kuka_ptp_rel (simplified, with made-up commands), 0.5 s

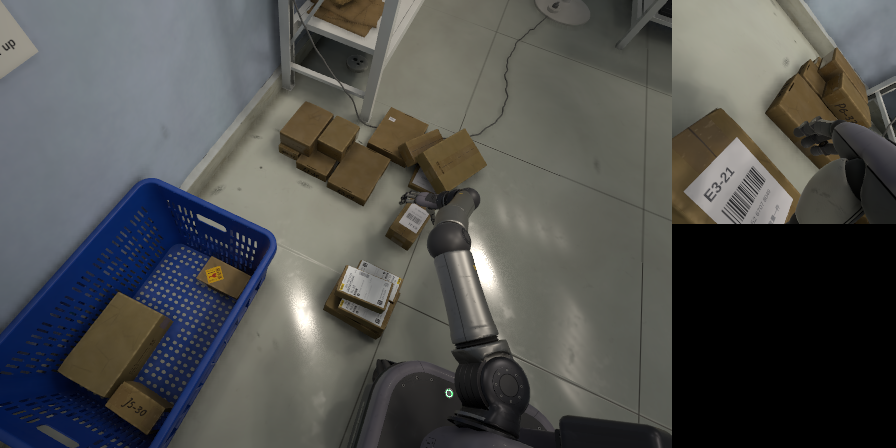R joints 97 57 -55 62 -75 67 64, 236 -665 115, 0 0 -100, 97 -26 0, 81, tips 13 -25 95, 18 103 95, 3 104 96, -11 104 94. Torso joints 70. Base. Camera 387 -18 1104, 8 -45 -89, -93 -35 10

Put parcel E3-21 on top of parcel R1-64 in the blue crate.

PTP_REL {A1 -13.06, A2 4.03, A3 15.95, A4 -8.64, A5 -1.02, A6 -4.27, A7 -0.26}
